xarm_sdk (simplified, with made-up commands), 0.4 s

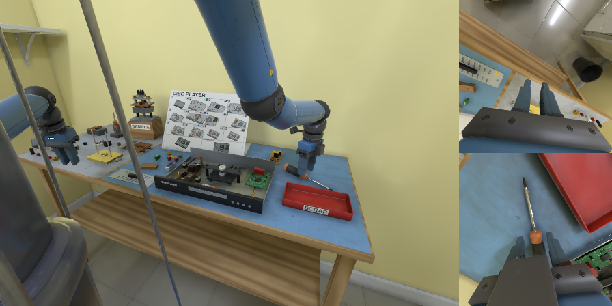R 323 -647 41, 0 1 -100, -44 90 1, 46. L 505 181 94, 20 -2 -98, 25 97 3, 22. Base. Camera -269 -182 436, 87 -24 -43, -26 -97 1
right.set_servo_cartesian([323.0, -647.4, 41.0, 179.7, 0.1, -153.9])
right.set_gripper_position(417)
left.set_servo_cartesian([504.6, 181.2, 94.1, 178.2, 11.6, 165.4])
left.set_gripper_position(194)
base.move(0.0, 0.0, 0.0)

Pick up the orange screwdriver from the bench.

right.set_servo_cartesian([323.0, -647.6, 14.0, 179.9, 0.1, -153.9])
left.set_servo_cartesian([504.7, 181.4, 94.0, 178.2, 11.6, 165.4])
base.move(0.2, -0.1, 0.0)
